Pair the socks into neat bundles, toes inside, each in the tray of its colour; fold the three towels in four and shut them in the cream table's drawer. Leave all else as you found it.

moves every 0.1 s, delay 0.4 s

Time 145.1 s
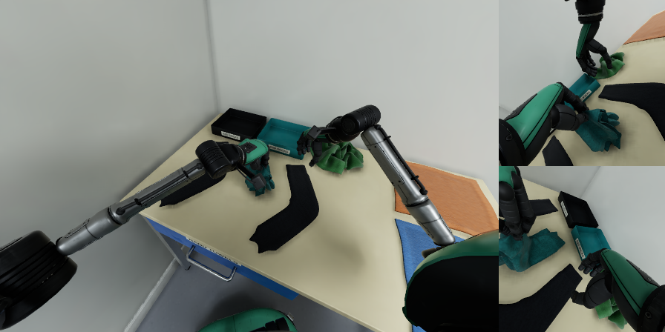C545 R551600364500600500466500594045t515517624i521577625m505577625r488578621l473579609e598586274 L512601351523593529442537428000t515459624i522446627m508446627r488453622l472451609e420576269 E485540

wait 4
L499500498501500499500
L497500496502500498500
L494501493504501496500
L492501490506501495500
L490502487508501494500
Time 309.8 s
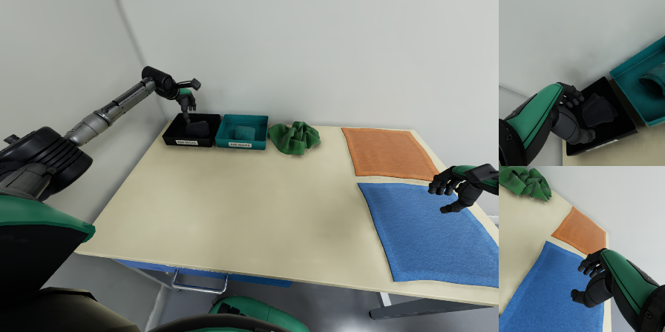C547 R617599314500600500526500597041t515519624i521575626m504575625r487575622l473577609e609582211 L436597416500600509497509400064t515493625i521414625m504414625r488413621l473411609e410555307 E520542

R489498519501495500500 L533493486499506500500t500501500i500501500r500501500l500501500
R486499521501494500500 L537493484499506500500t500498500i500502500m500501500l500501500
R485499523500494500500 L539493484499506500500t501487498i499508499m500505499
R484499524501494500500 L538494485499507500500t500499500i500501500m500501500
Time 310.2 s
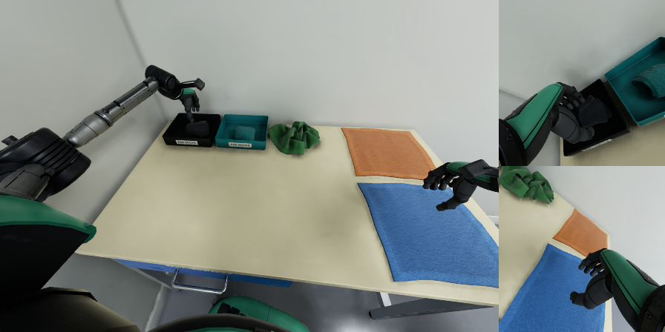C547 R615599317500600500523500597050t515514624i521579626m504579625r487579622l473582609e609582214 L442596413500600509494509401053t515488625i521420625m504420625r488419621l473416610e409555307 E520542

R483498524501494500500 L538495486499507500500i500498500e507499505
R481499524501494500500 L539496487499507499500
R481499525501495499500 L540497487499507500500
R480500526501495499500 L540499488499507500500
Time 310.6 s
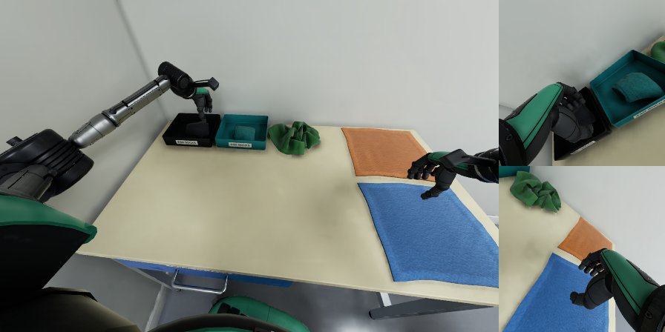C547 R610599326500600500515500599050t515514624i521579626m504580625r487580622l473582609e607583222 L457593407500600507485507401042t515480624i521425625m504422625r488420621l473418610e410556307 E520542

R479500526501494500500 L540499489499507500500
R478500526500493500500 L539499490499507500500
R476500527500494500500 L540500490500507500500
R474500528500494500500 L540502490500508500500
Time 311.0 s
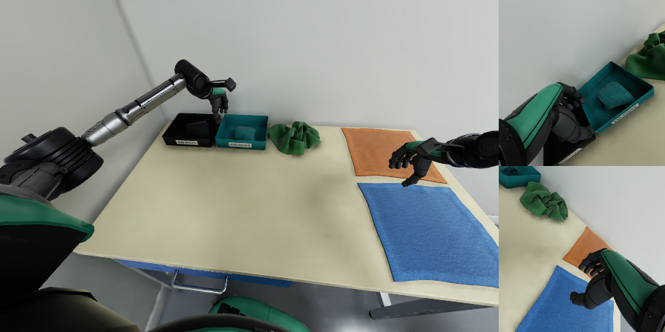C547 R602598336500600501507499600050t515514624i521579626m504580625r487580622l473582609e604583231 L472592402501600506476506403050t515486625i521421625m504421625r488420621l473418610e413556309 E520542

R472501529501494500500 L540503490500508500500
R471501529501494500500 L539503491500508500500
R473502527501494500500 L536503493500507499500e519500506
R476501523500495500500 L531503494500506499500
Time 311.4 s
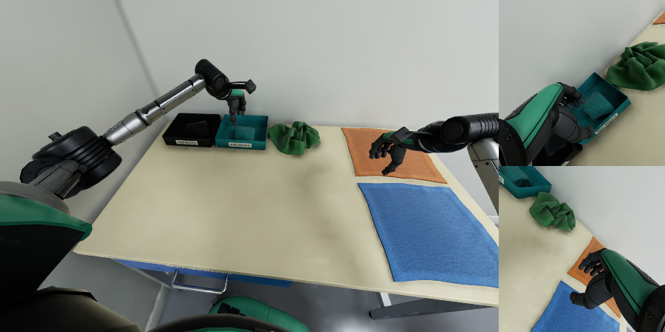C547 R593599346500600501499499600050t515514624i521579626m504580625r487580622l473582609e600581242 L488592398501600505466506406050t515486625i521421625m504421625r488420621l473418610e420558312 E520542

R482501517500496500500 L523502496500504500500
R487500511 L516502496500503500500
R494500505501499500500
L503500499
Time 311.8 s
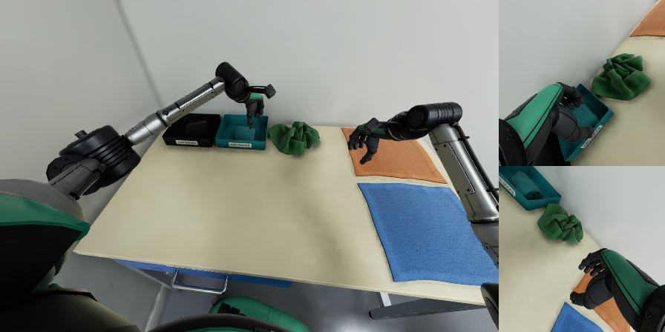C547 R582600358500600501490499599050t515514624i521579626m504580625r487580622l473582609e594579253 L503594395502600505457505410050t515486625i521421625m504421625r488420621l473418610e428559314 E520542

hold
hold
hold
R500500500
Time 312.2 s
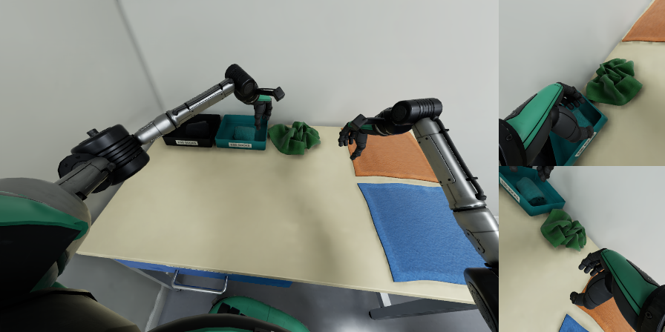C547 R578600362500600502487498599050t515514624i521579626m504580625r487580622l473582609e590578258 L509595394502600505454505412050t515486625i521421625m504421625r488420621l473418610e433559316 E520542

B500499502
B499495511
B498488527
B498480545
B497474559
B497469568
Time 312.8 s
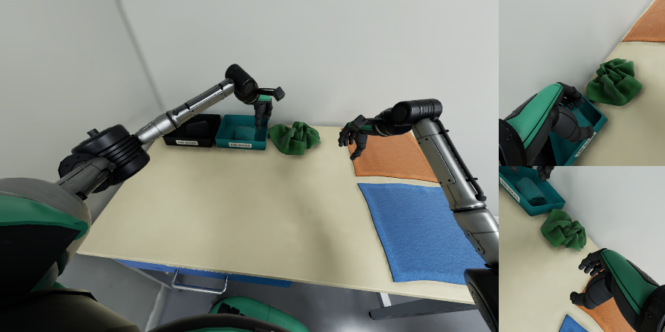C547 R578600362500600502487498599050t515514624i521579626m504580625r487580622l473582609e590578257 L509595394503600505454505412050t515486625i521421625m504421625r488420621l473418610e433559316 E520542

B497467573
B497468572
B497471567
B497476556
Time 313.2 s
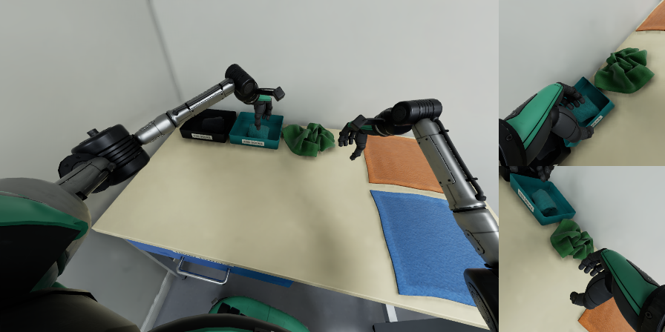C547 R578600362500600502487498599050t515514624i521579626m504580625r487580622l473582609e590578256 L509595394503600505454505412050t515486625i521421625m504421625r488420621l473418610e434559318 E520542

B498482541
B499490523
hold
hold
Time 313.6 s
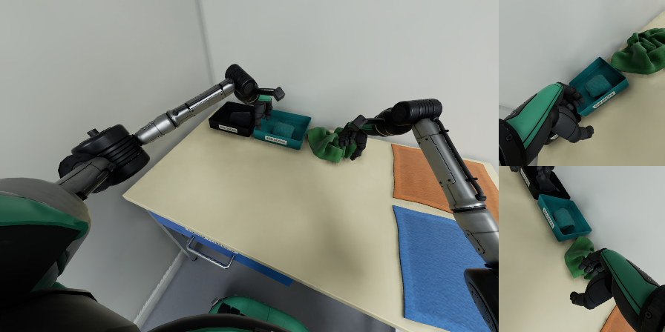C547 R578600362500600502487498599050t515514624i521579626m504580625r487580622l473582609e589578256 L509595394503600505454505412050t515486625i521421625m504421625r488420621l473418610e433560318 E520542

hold
hold
hold
hold
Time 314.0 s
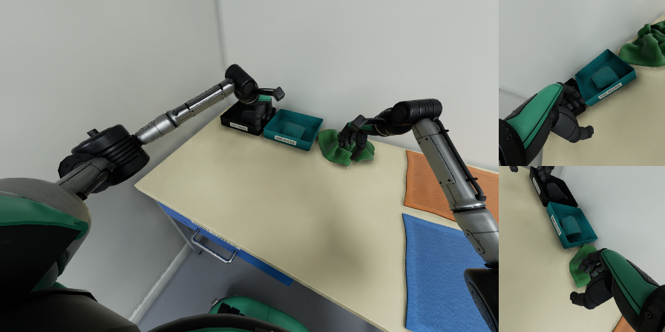C547 R578600362500600502487498599050t515514624i521579626m504580625r487580622l473582609e590578258 L509595394503600505454505412050t515486625i521421625m504421625r488420621l473418610e432560316 E520542

hold
hold
E498500
E481500
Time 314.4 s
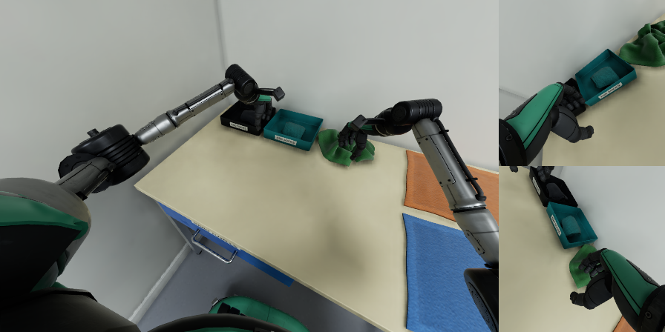C547 R578600362500600502487498599050t515514624i521579626m504580625r487580622l473582609e590578258 L509595394503600505454505412050t515486625i521421625m504421625r488420621l473418610e433559316 E520542

E453500
E421500
E403500
E405500
